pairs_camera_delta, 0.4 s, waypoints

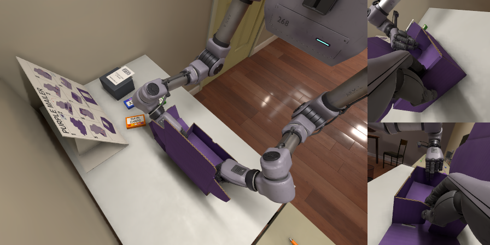R -1 56 776, 43 51 75, 52 55 -66, 2, tips 15 39 124, 21 55 126, 5 56 125, -12 43 56, -28 40 50. L 147 203 707, -29 56 78, 66 71 -27, 8, tips 15 -34 125, 21 -57 126, 5 -57 126, -11 -39 61, -27 -37 60. Base. Camera 746, 4 -52 -85

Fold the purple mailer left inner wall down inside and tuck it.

R: position x=+2 y=-21 z=-34 rotation rx=+0.8 ry=+0.5 rz=-0.5 grip=+9 thumb thumb_x=+0 thumb_y=-6 thumb_z=+0 index index_x=+0 index_y=+6 index_z=+0 middle middle_x=+0 middle_y=+6 middle_z=+0 ring ring_x=+0 ring_y=-1 ring_z=+2 little little_x=+0 little_y=-1 little_z=+1 | L: position x=+2 y=-1 z=+3 rotation rx=+0.3 ry=+1.5 rz=-0.5 grip=-8 thumb thumb_x=+3 thumb_y=-25 thumb_z=-10 index index_x=-1 index_y=+14 index_z=-6 middle middle_x=+0 middle_y=+13 middle_z=-7 ring ring_x=+0 ring_y=-1 ring_z=+1 little little_x=+0 little_y=+0 little_z=-3 | base forward=+0 left=+0 turn_left=+0.0
